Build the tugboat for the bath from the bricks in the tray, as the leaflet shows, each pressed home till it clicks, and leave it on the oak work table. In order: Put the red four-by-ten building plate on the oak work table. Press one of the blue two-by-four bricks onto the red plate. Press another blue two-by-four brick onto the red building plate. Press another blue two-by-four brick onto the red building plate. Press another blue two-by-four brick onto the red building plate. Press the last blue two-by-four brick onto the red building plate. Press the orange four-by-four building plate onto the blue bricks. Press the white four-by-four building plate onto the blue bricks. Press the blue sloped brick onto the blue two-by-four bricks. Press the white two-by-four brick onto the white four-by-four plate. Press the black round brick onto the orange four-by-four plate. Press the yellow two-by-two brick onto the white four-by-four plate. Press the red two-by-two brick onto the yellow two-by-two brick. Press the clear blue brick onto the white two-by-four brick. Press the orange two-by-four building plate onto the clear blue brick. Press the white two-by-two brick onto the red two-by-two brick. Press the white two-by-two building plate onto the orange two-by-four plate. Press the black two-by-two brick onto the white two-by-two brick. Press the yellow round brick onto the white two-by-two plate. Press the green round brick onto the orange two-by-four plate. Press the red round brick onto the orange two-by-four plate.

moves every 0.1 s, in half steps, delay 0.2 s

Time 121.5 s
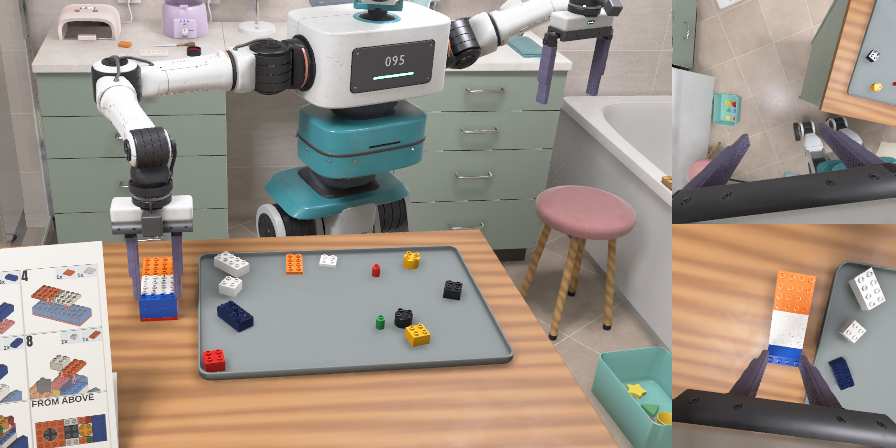C529 R431696541501600495599500515056e402628614 L625636646500600499413499451128e647595712

R500506502
R500502500
hold
hold
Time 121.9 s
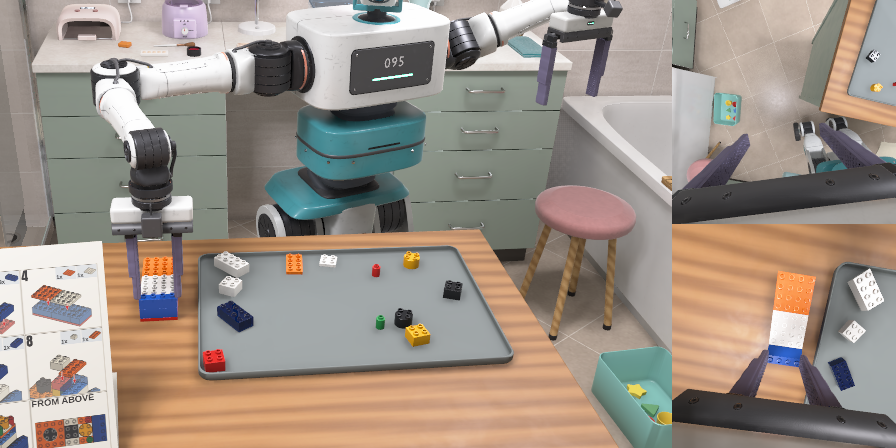C529 R431696541501600497599500515056e402628613 L625636645500600500413500451128e646596712

hold
R500500500
R500498500500500500510
R500498500500500500509
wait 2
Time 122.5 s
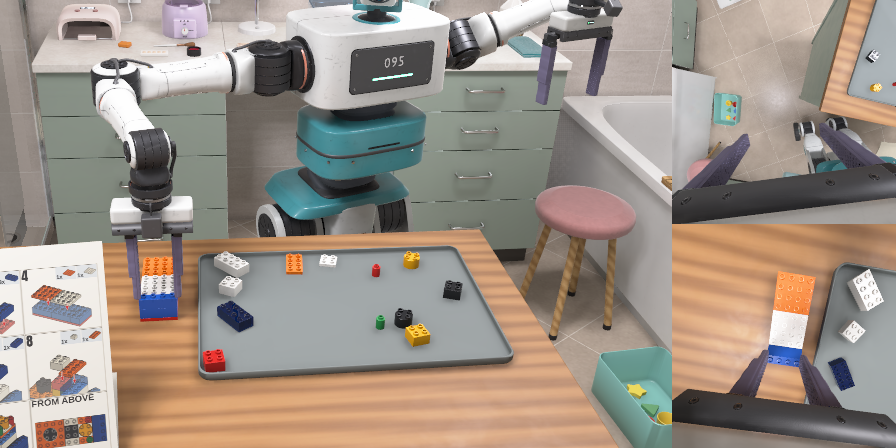C529 R431696541500600497599500515056e402628613 L624636645500600500413500451128e646595712

hold
hold
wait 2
R500492500
R502482504500504500500
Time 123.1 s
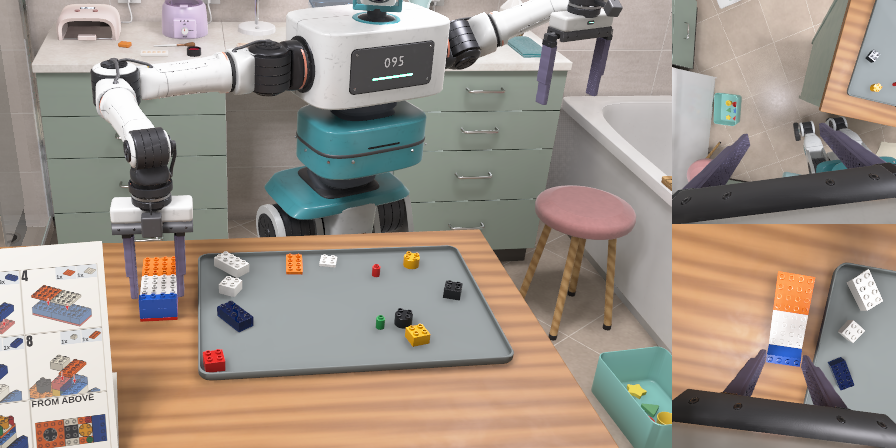C529 R431696541501600497599500515065e402628613 L625636645500600500413500451128e646595712

R515474523500518500500
R532470546500534500500
R545482566502546500500e485506529 Le502500500
R554500579504550500500e486510531
